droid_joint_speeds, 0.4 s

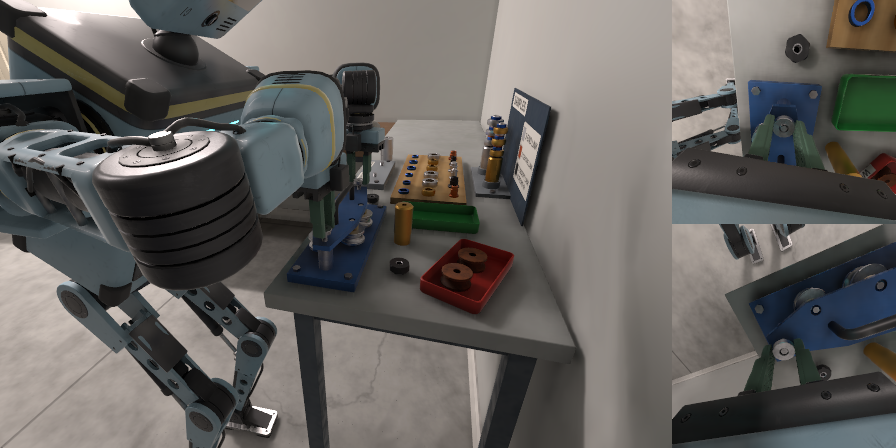R joints 120 21 -83 117 93 -96 -75, 389 -35 106, 0 1 -100, 15 99 1, 27. L joints 119 58 -81 131 -85 96 -27, 391 236 105, 0 -1 -100, 98 -17 0, 26. Torso joints 364. Base. Camera 569 -535 374, -27 85 -45, 96 28 -4

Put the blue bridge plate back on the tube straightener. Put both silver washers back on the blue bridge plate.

[-0.06, 0.01, -0.05, 0.01, -0.08, 0.04, -0.01, 0.85, -0.07, 0.01, -0.04, 0.01, -0.10, -0.05, 0.00, 0.85, 0.000, 0.000, 0.000, 0.000]
